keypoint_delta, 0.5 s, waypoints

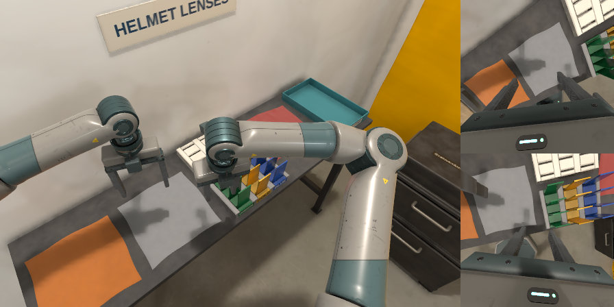R -20 653 419, -4 99 15, 95 -1 32, 61. L -230 652 435, 0 100 -1, 95 0 30, 106. Base. Camera 829, 1 76 65, 100 -1 0

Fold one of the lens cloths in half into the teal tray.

R430532489516502464494502490 L488545547459500506542501495 B500500500
